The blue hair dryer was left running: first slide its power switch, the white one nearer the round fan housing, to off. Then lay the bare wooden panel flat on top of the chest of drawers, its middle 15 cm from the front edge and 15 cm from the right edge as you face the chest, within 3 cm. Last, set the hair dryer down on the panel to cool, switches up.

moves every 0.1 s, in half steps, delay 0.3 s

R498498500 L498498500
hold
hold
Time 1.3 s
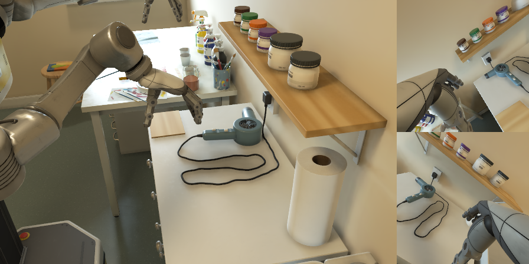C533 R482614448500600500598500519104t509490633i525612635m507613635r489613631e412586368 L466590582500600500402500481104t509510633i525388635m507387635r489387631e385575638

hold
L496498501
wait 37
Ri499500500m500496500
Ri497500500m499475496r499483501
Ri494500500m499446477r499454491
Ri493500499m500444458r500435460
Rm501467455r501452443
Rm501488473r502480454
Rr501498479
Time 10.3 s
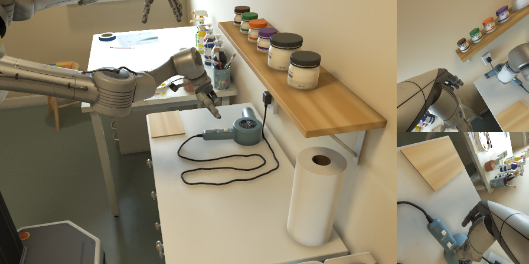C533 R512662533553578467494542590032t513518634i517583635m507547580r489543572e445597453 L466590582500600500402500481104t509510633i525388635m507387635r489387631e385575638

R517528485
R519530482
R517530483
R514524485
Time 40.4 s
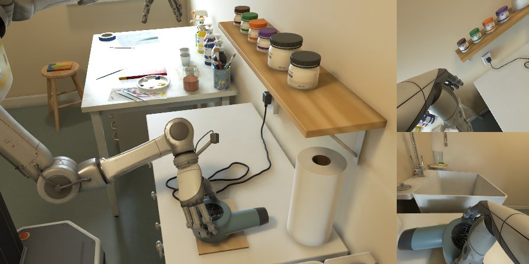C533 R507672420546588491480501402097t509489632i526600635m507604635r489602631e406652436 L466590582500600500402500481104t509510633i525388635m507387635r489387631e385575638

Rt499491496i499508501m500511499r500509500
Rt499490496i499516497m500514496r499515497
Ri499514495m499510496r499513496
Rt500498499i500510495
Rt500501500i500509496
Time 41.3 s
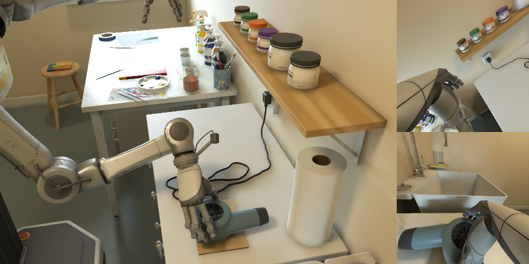C533 R507672420546588491480501402104t507478627i525616633m506619631r489620627e406652436 L466590582500600500402500481104t509510633i525388635m507387635r489387631e385575638

R491418465t500502501
R495426440t500502501e524478463
R498436425e521476451
R499440419
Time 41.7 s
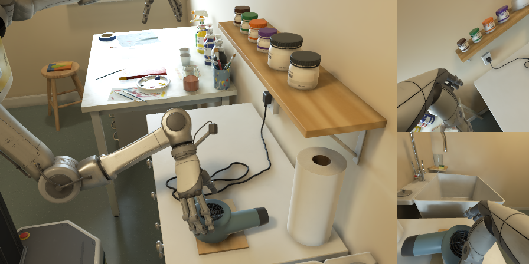C533 R506662418546588491480501402104t508481628i524617633m507620631r488621627e407651435 L466590582500600500402500481104t509510633i525388635m507387635r489387631e385575638

R497442419
R497442419
R496446427
R498458445
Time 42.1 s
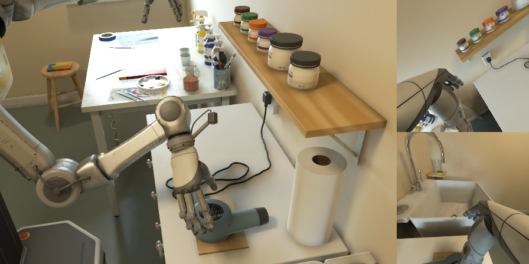C533 R506647404546588491480501402104t508483629i524617633m507620631r488621627e411646426 L466590582500600500402500481104t509510633i525388635m507387635r489387631e385575638

R498472466
R497486484
R497496496
hold
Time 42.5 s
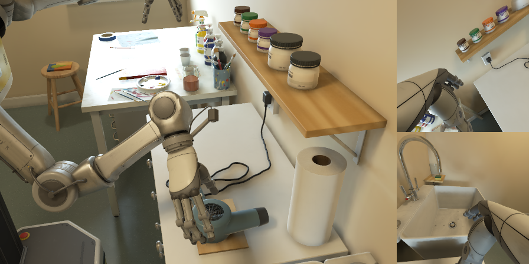C533 R506637388546588492480501402104t508483629i524617633m507620631r488621627e414641417 L466590582500600500402500481104t509510633i525388635m507387635r489387631e385575638

hold
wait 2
R498498502
hold
hold
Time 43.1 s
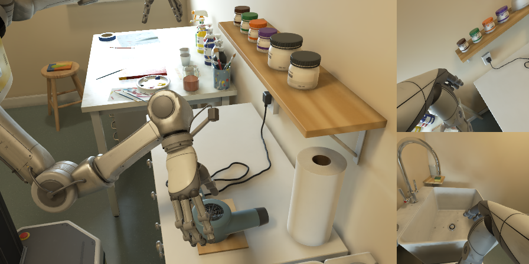C533 R506635386546588491480501402104t508483629i524617633m507620631r488621627e415640416 L466590582500600500402500481104t509510633i525388635m507387635r489387631e385575638

hold
hold
hold
hold
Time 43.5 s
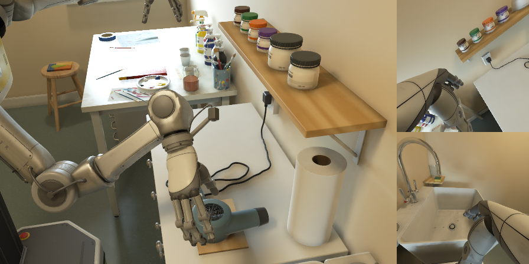C533 R506635387546588491480501402104t508483629i524617633m507620631r488621627e415640417 L466590582500600500402500481104t509510633i525388635m507387635r489387631e385575638

hold
hold
hold
hold
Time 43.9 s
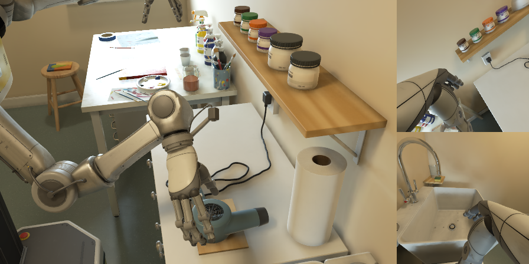C533 R506635387546588491480501402104t508483629i524617633m507620631r488621627e415640417 L466590582500600500402500481104t509510633i525388635m507387635r489387631e385575638

hold
hold
hold
hold
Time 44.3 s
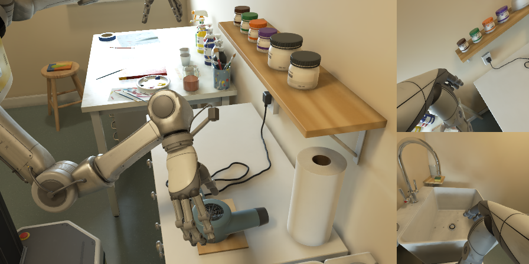C533 R506635387546588491480501402104t508483629i524617633m507620631r488621627e415640417 L466590582500600500402500481104t509510633i525388635m507387635r489387631e385575638

done
